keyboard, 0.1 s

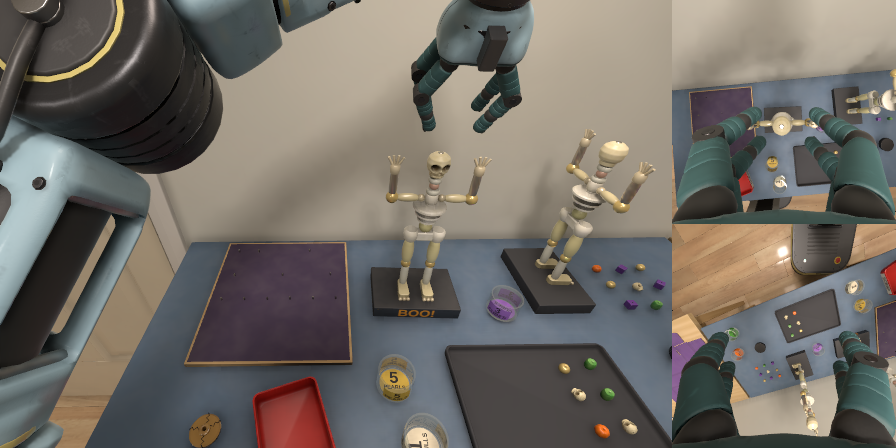R 375 105 126, 0 100 0, -94 0 34, 112, tips 19 -66 131, 19 66 131, -19 66 131, -19 -66 131. L 145 132 404, 3 90 43, 100 1 -9, 49, tips 19 34 133, 19 -31 133, -19 -29 133, -19 32 132. Base. Head 20 37. Camera 481, 0 61 79, 100 0 0

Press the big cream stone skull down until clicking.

L> a2 r5 s20 i4 z23
